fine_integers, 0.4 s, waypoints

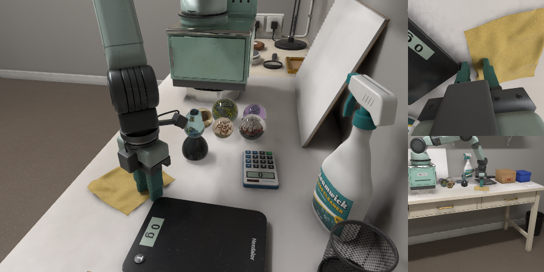R 540 -31 17, 0 0 -100, -46 -89 0, 30. Camera 933 180 425, -82 -19 -54, -22 98 -2
53981,-3113,1727,30517,-7396,55,2956

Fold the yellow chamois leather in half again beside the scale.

54006,-3131,1120,30484,-7537,76,554
